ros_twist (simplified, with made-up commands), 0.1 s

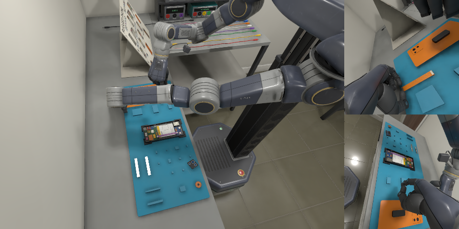R 415 -157 874, -10 -16 -98, 48 86 -19, 0, tips 33 78 94, 29 110 121, 5 40 64, -10 37 59, -22 38 55. L 605 -113 807, 0 0 -100, -6 100 0, 6, tips 18 -32 106, 18 -63 108, 6 -44 74, -10 -41 66, -21 -39 60. Base. Camera 553 447 1518, -18 -55 -82, -97 24 5

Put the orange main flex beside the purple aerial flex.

right_twist: {linear: {x: 0.000, y: 0.000, z: 0.000}, angular: {x: 0.00, y: 0.00, z: 0.00}}
right_gripper: {position: 0.000}
right_thumb: {thumb_x: 0.000, thumb_y: 0.000, thumb_z: 0.000}
right_index: {index_x: 0.000, index_y: 0.000, index_z: 0.000}
right_middle: {middle_x: 0.000, middle_y: 0.000, middle_z: 0.000}
right_ring: {ring_x: 0.000, ring_y: 0.000, ring_z: 0.000}
right_little: {little_x: 0.000, little_y: 0.000, little_z: 0.000}
left_twist: {linear: {x: 0.003, y: -0.004, z: -0.006}, angular: {x: 0.00, y: 0.00, z: 0.00}}
left_gripper: {position: 0.006}
left_thumb: {thumb_x: 0.000, thumb_y: 0.000, thumb_z: 0.000}
left_index: {index_x: 0.000, index_y: 0.000, index_z: 0.000}
left_middle: {middle_x: 0.000, middle_y: 0.000, middle_z: 0.000}
left_ring: {ring_x: 0.000, ring_y: 0.000, ring_z: 0.000}
left_little: {little_x: 0.000, little_y: 0.000, little_z: 0.000}
cmd_vel: {linear: {x: 0.000, y: 0.000}, angular: {z: 0.00}}
